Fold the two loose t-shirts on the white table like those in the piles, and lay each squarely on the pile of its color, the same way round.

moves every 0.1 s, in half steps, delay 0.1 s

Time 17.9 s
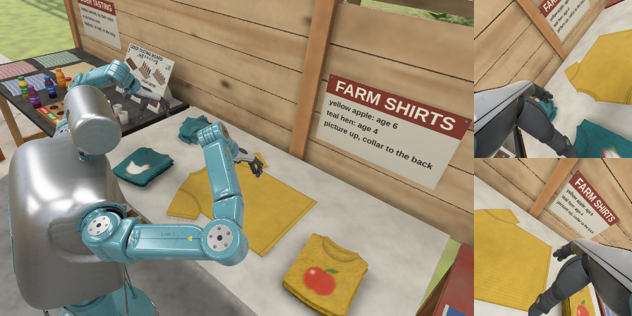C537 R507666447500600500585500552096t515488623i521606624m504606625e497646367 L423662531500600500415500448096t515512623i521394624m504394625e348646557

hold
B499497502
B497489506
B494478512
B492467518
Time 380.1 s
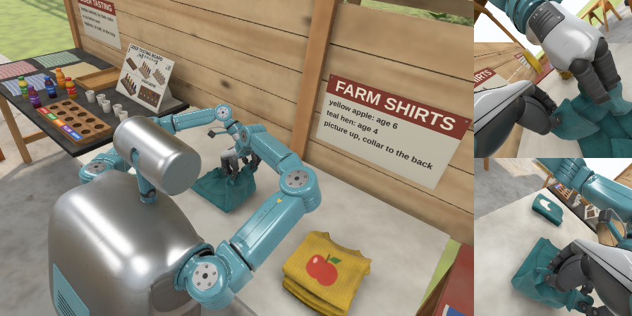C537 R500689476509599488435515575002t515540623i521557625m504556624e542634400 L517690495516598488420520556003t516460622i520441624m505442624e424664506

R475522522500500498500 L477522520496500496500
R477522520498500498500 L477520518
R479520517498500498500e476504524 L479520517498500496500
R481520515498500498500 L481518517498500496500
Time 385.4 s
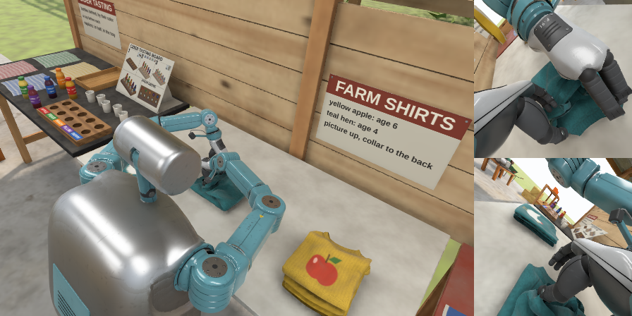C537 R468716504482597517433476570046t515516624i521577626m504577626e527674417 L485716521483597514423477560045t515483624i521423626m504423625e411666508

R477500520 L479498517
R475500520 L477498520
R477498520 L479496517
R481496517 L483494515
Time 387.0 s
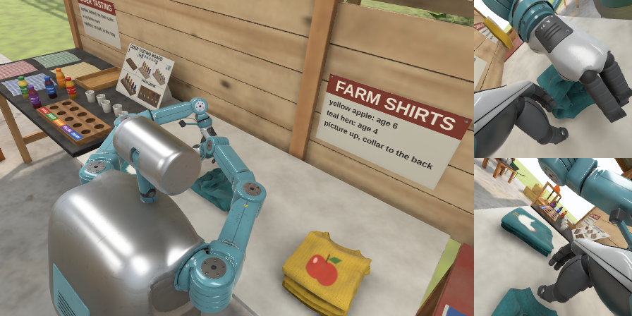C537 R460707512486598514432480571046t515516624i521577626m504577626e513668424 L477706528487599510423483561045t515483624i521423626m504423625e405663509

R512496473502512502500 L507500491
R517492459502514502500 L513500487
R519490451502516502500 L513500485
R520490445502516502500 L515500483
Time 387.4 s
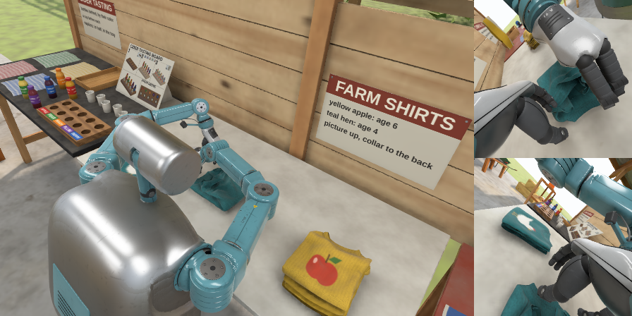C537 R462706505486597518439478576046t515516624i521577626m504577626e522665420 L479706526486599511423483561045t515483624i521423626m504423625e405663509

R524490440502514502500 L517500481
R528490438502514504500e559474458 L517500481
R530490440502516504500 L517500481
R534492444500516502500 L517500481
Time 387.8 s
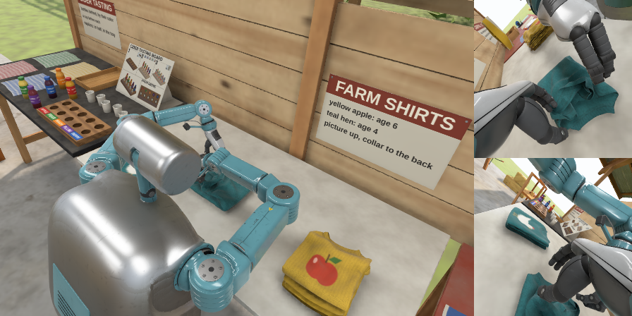C537 R468704493487597522448474582046t515516624i521577626m504577626e536659412 L482706522486599511423483561045t515483624i521423626m504423625e407663509

R539494447500516502500 L517500481m500499500
R545496451502518502500 L514500477502500502500
R551498450504522502500 L512500471t500501500i500499500
R559498450506526502500 L510502465502502504500e502492500
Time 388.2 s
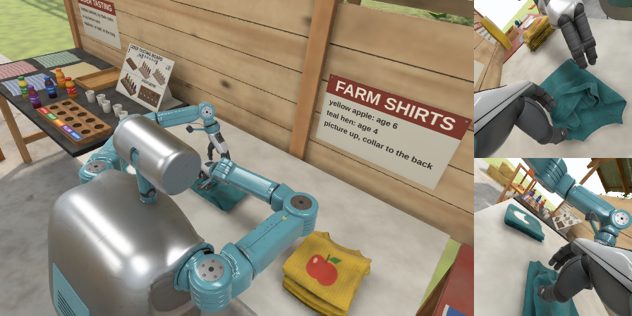C537 R477703482488596525460472587046t515516624i521577626m504577626e546659403 L485706518486598512423482561046t515483624i521423626m504422625e409663508

R567500447506526502500 L507504461502502504500m500499500
R572500445506526500500e545512429 L505506458504502504500
R574500445506526500500e541508425 L503506458504502504500t500501500i500499500
R572500445506524500500 L501506460502502504500
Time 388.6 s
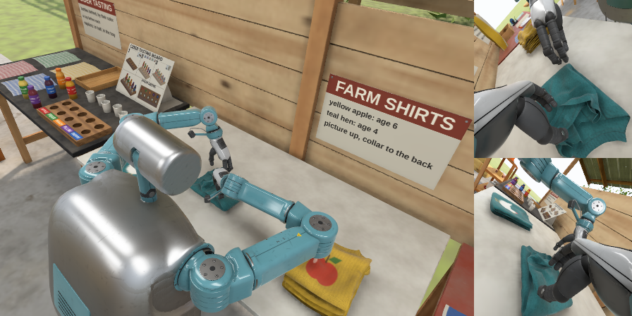C537 R491702471493594532477467592046t515516624i521577626m504577626e556663389 L487707509483598514424478561047t515484624i521422626m504421625e409662509

R573500447506524502500t500501500m500499500 L500508464502502504500t500501500m500499500
R569500451506526502500 L498510472502502504500
R563500456504526500500 L497510480502502504500
R556500462504526500500 L497514488
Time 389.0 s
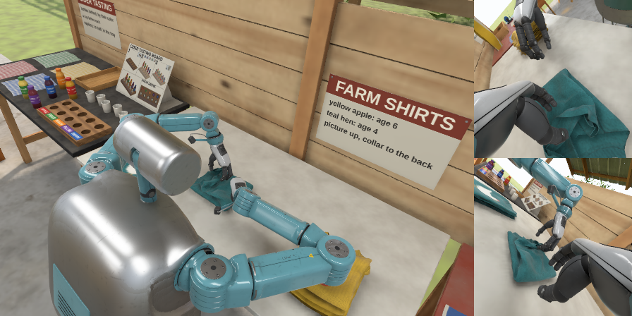C537 R506702460499593538495462592045t515517624i521577626m504577625e563667372 L487709503481597517426475562049t515485624i521421625m504421625e409662509

R546500467506526502500e507506455 L496516494
R532500476506526502500 L496520498
R519500487506524500500 L496522500
R510500495504514500500 L496522502
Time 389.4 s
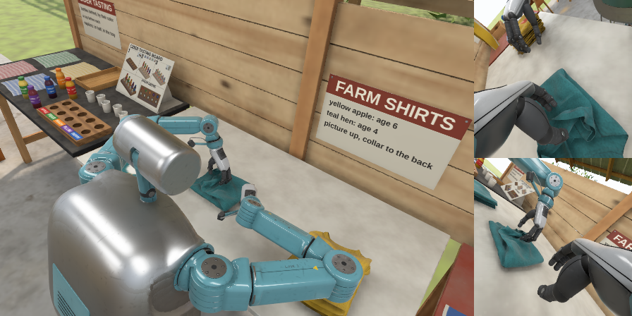C537 R515702454505591541513458590045t515517624i521577626m504576625e565669363 L486713501480597517426474562049t515485624i521421625m504421625e409663508

L494516502
L494508504
L492504507
R500502500 L491502511
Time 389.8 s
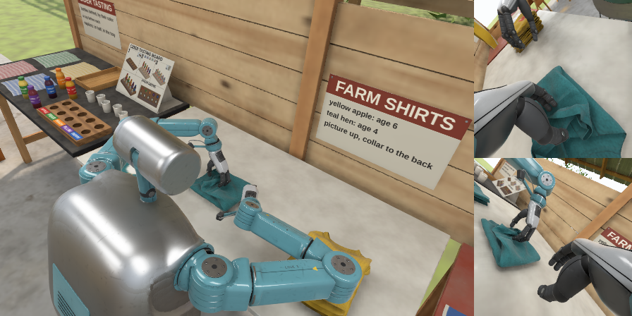C537 R516702454507590542516457589045t515517624i521577626m504576625e565670363 L485715502480597517426474562049t515485624i521421625m504421625e408665508

L487502513
L483500515
L481500515
R500500500500502500500 L479502517
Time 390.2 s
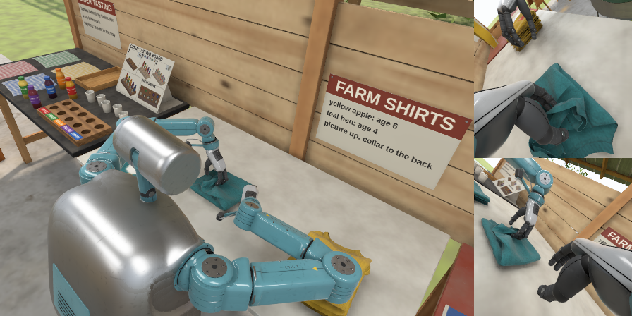C537 R516702454507590542516457589045t515517624i521577626m504576625e565670363 L482716505480597517426474562049t515485624i521421626m504420625e405665509

L479502519
L477502522
L477500522
L475500522
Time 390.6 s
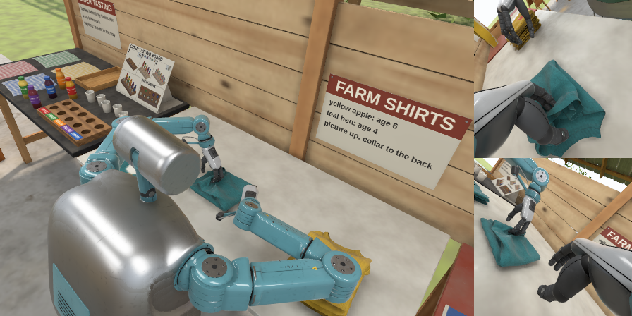C537 R516702454507590542517457589045t515517624i521577626m504576625e565670363 L477716509480597517426474562049t515485624i521421626m504420625e401666509

L477500522e478492499
L477500522
L477500520
L477500522
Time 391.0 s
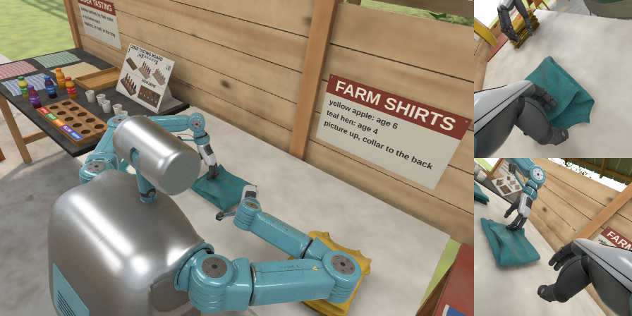C537 R516702454507590542517457589045t515517624i521577626m504576625e565670363 L472716514480597517426474562049t515485624i521421626m504420625e397665509

L477500522
L479500519
L481498517
L487492511
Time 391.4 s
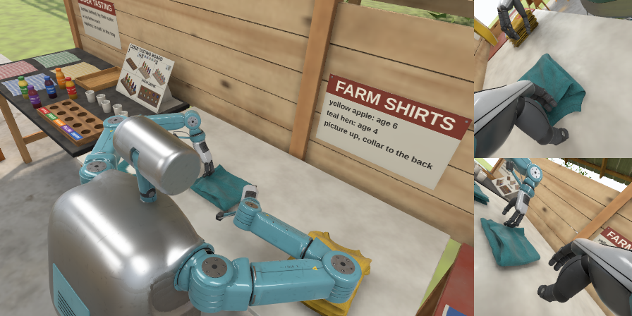C537 R516702454507590542517457589045t515517624i521577626m504576625e565670363 L467716518480597517426474562049t515485624i521421626m504420625e394665508

L492482507
L496470504
L496464502
L498466502
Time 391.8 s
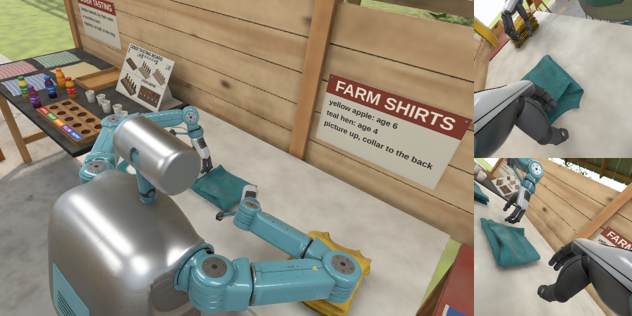C537 R516702454507590542517457589045t515517624i521577626m504576625e565670363 L466711519480597517426474562049t515485624i521421626m504420625e392664508

L498474502
L500486502
L500494500
hold
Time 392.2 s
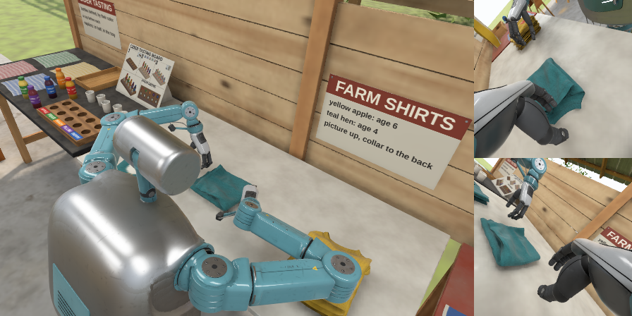C537 R516702454507590542517457589045t515517624i521577626m504576625e565670363 L465707520480597517426474562049t515485624i521421626m504420625e392662508

hold
L508502493498500498500t500503500i500498500m500498500
L515502487496500494500i500497500
L523504480493500492500t501504500i500496500m500497500
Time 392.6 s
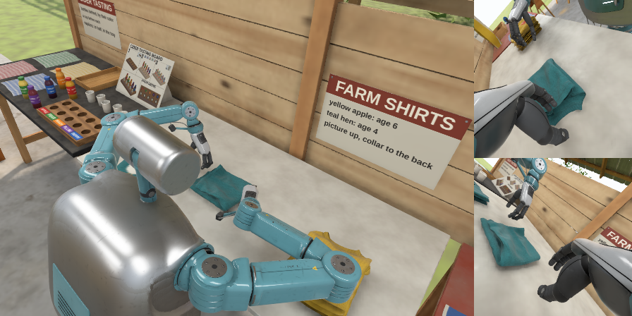C537 R516702454507590542517457589045t515517624i521577626m504576625e565670364 L467707519481597516426475562051t515486624i521420626m504420625e393662508

L528504476493500492500i500498500
L534504474495500492500t500504500i500497500m500497500e514500501
L536504471495500492500t500502500
L538504467494500494500t500504500i500496500m500496500
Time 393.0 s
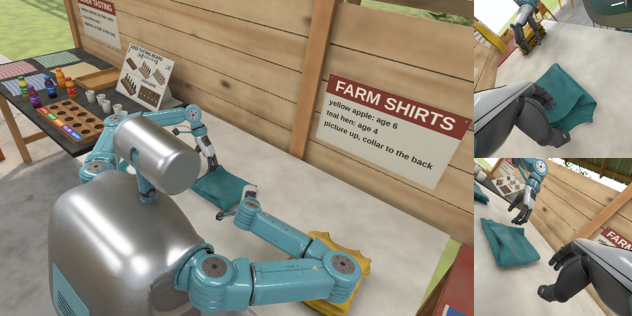C537 R516702454507590542517457589045t515517624i521577626m504576625e565670363 L472708514486598512425481563057t515490624i522417626m504417625e395663508

L540506465494500494500t500502500i500498500m500498500
R500500500 L542506467493500492500t500504500i500496500m500496500
L540504467493500492500t500502500i500498500m500498500
L538504469493500492500t500504500i500496500m500496500
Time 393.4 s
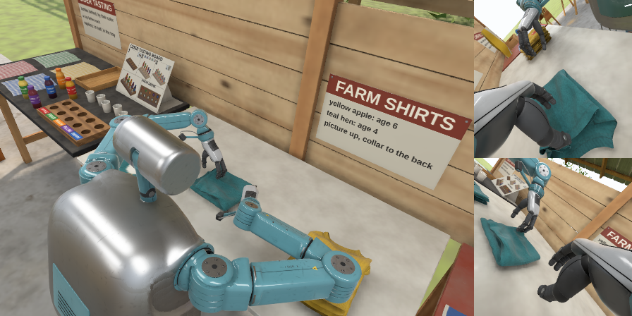C537 R516702454507590542517457589045t515517624i521577626m504576625e565670363 L482709506491599507424488564066t515494624i522413626m504413625e400665509

L534504472493500492500
L530504476493500492500t500504500i499496500m500496500
L527504478495500492500e510504499
L521502483495500492500t500504500i500496500m500496500e506504500
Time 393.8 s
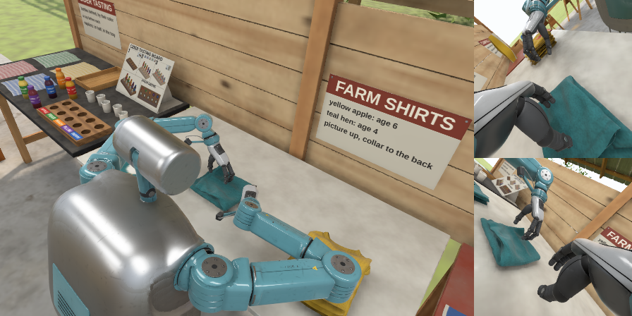C537 R516702454507590542517457589045t515517624i521577626m504576625e565670363 L488710501496600503424494564072t515497624i521409626m504409625e404667509

L515502487496500494500e504504500
L508502493496500496500e502502500
hold
hold
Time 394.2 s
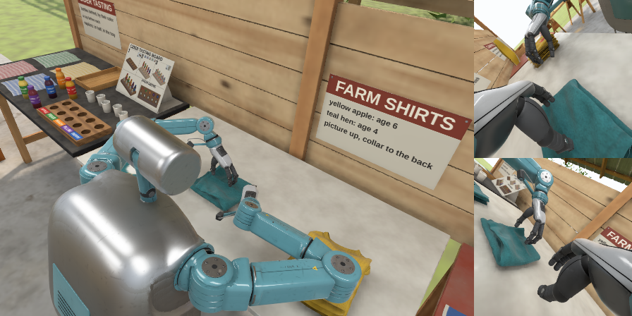C537 R516702454507590542517457589045t515517624i521577626m504576625e565670364 L492710498500600500424500564080t515501624i521406626m504406625e405667509

hold
L502500500
R504500500 L504500500 B499501500
R506500498 L506500498 B498503500
R508500497 L508500497 B498504500
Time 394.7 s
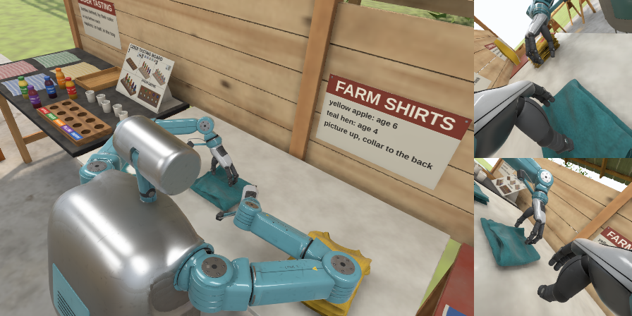C537 R516702454507590542517457589045t515517624i521577626m504576625e565670363 L492710498500600500423500564080t515501624i521406626m504406625e405667508

R510500497 L510500497 B497505500
R516500497 L514500497 B497506500
R516500495 L518500495 B496507500
R518500495 L520500495 B496508501
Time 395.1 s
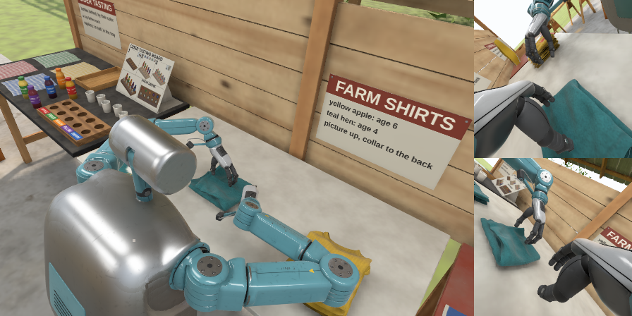C537 R516702454507590542517457589045t515517624i521577626m504576625e563670361 L492710498500600500423500564080t515501624i521406626m504406625e405667509

R522500493 L522500495 B495509501
R524500492 L524500494 B494510500
R526500492 L526500492 B494511500
R528500492 L528498492 B494512500
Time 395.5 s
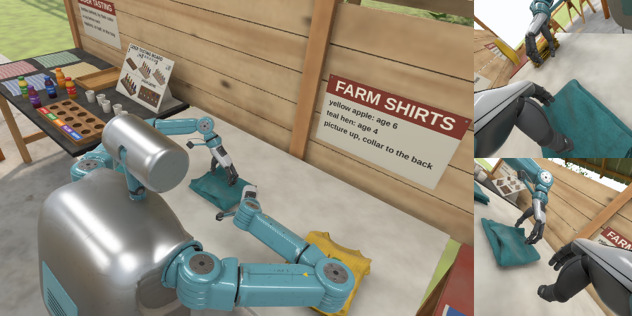C537 R516702454507590542517457589045t515517624i521577626m504576625e559669357 L492710498500600500423500564080t515501624i521406626m504406625e405668509

R530500494 L530500494 B493513500
R532500492 L532500492 B493513500
R531500490 L531500490 B493513501
R534500492 L533500490 B493514501
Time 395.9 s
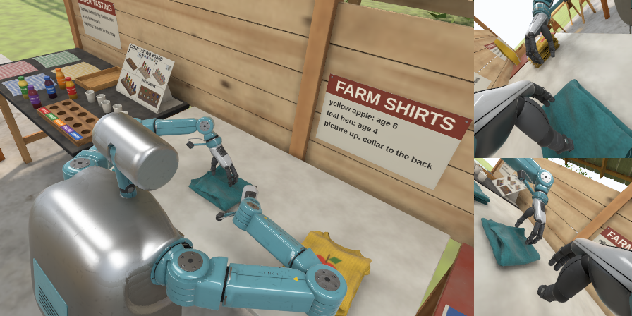C537 R516702454507590542517457589045t515517624i521577626m504576625e553669352 L492710498500600500423500564080t515501624i521406626m504406625e405668510

R534500492 L534500492 B492515500
R533498490 L534498492 B492515500
R533500490e498486472 L533500490 B492514501
R534500492 L535500490e533494490 B492514501
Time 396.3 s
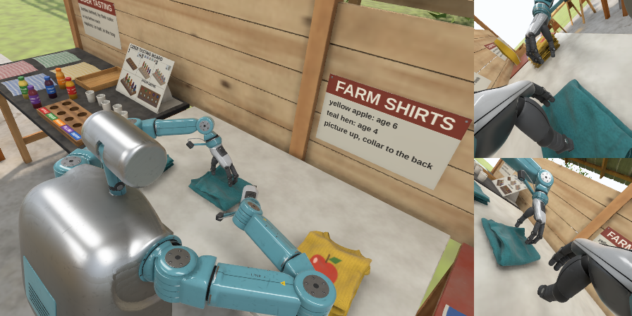C537 R516702454507590542517457589045t515517624i521577626m504576625e545668348 L492710498500600500423500564080t515501624i521406626m504406625e405668510

R534500492 L534500492500502500500e533492488 B492515500
R533500490 L534498492 B492515500
R531500490 L531500490 B493514500
R531500490 L531500490 B493513501
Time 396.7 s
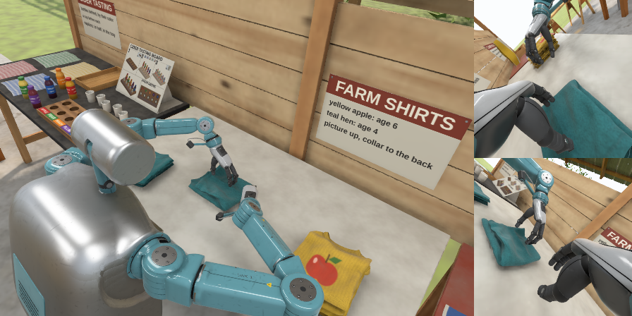C537 R516702454507590542516457589045t515517624i521577626m504576625e538665344 L492710498500600500424500565080t515501624i521406626m504406625e406667509

R532500492 L532500492 B493513501
R530500492 L530500492 B493512500
R526500492 L528500492 B494511500
R526500492500502500500 L526500492 B494511500
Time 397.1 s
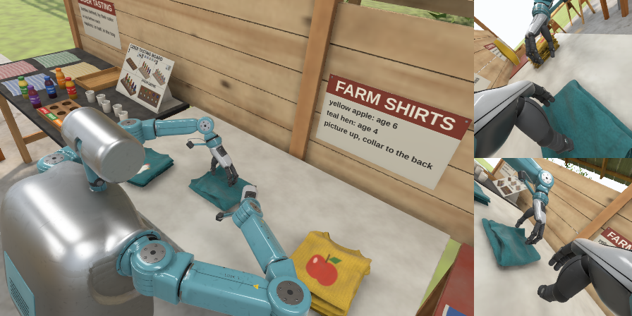C537 R516702453507590542516457589045t515517624i521577626m504576625e531665342 L492710497500600500424500565080t515501624i521406626m504406625e406667507

R524500494 L524500494 B495510500
R520500495 L520500495 B495509500
R520502495 L520500495 B496508501
R516502495 L516500495 B496507500
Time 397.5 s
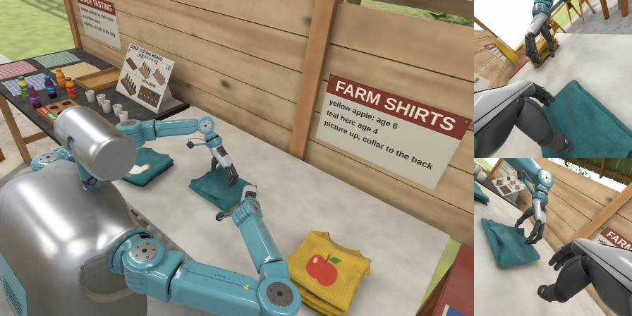C537 R516702453507590542517457589045t515517624i521577626m504576625e525664340 L492710497500600500424500565080t515501624i521406626m504406625e406666505

R512500497 L512500497 B497506500
R512500495 L512500497 B497505500
R510500497 L510500497
B499502500
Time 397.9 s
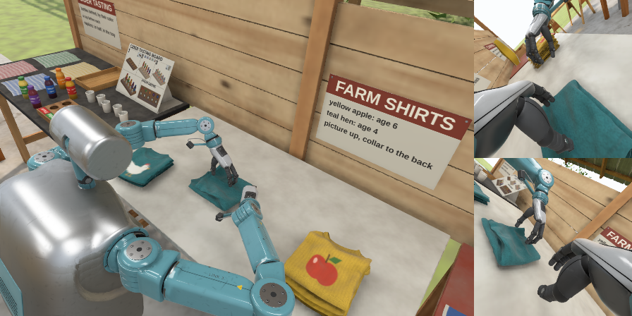C537 R516702453507590542517457589045t515517624i521577626m504576625e522664340 L492710498500600500424500565080t515501624i521406626m504406625e406666503

hold
R500500500
hold
hold
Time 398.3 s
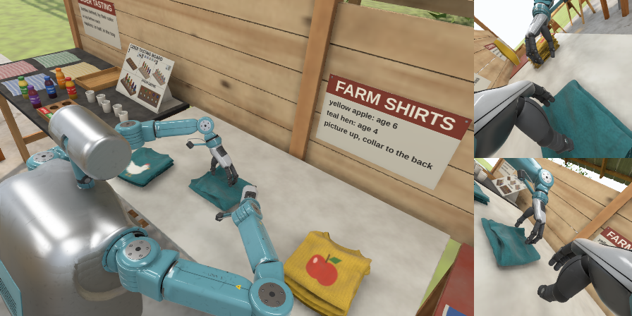C537 R516702453507590542517457589045t515517624i521577626m504576625e521664340 L492710498500600500424500565080t515501624i521406626m504406625e406666503

hold
hold
L500504500
L500508500
L500514502
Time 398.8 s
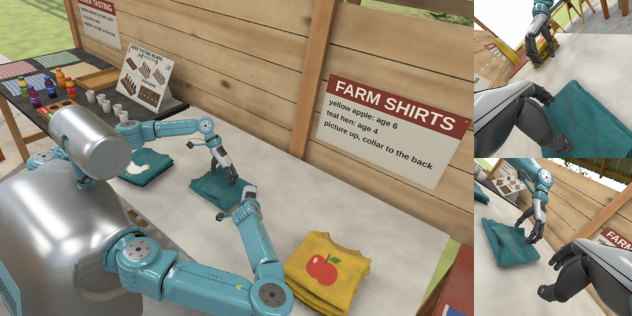C537 R516702453507590542517457589045t515517624i521577626m504576625e521664340 L492710497500600500424500565080t515501624i521406626m504406625e406666503

L500516502
L500518500
L498518500
L498518502
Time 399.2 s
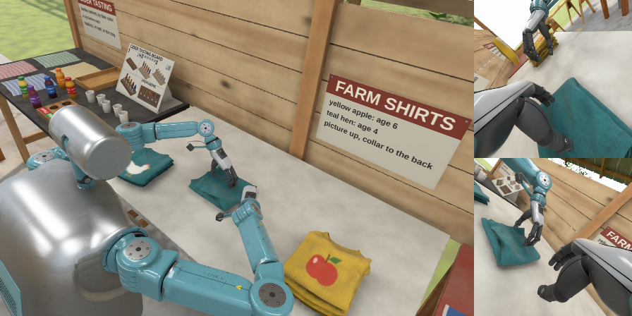C537 R516702453507590542517457589045t515517624i521577626m504576625e521664340 L492713498500600500424500565080t515501624i521406626m504406625e406668503

L500516502
L502512502
L500508500
L500506500
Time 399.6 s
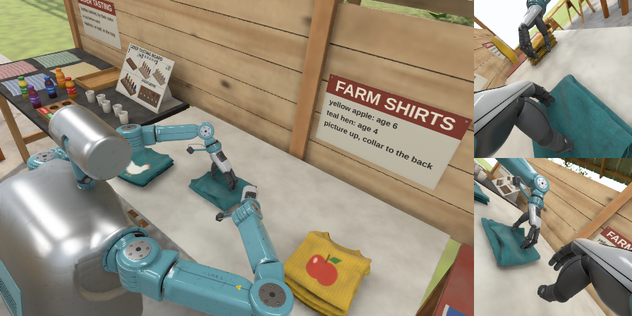C537 R516702453507590542517457589045t515517624i521577626m504576625e521664340 L492717498500600500424500565080t515501624i521406626m504406625e406670502

hold
L500500500
hold
L500500500
L500508500
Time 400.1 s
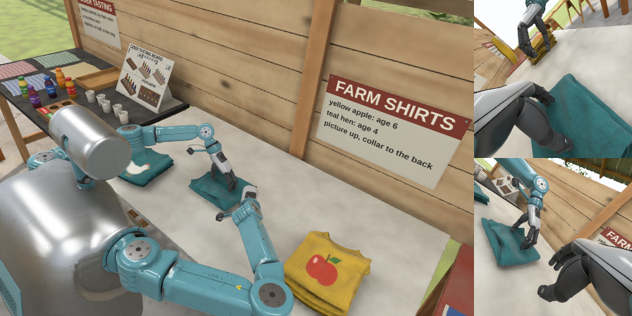C537 R516702453507590542517457589045t515517624i521577626m504576625e521664340 L492717498500600500424500565080t515501624i521406626m504406625e406670502

L500514500
L500518500
L500516498500500498500
L500512498
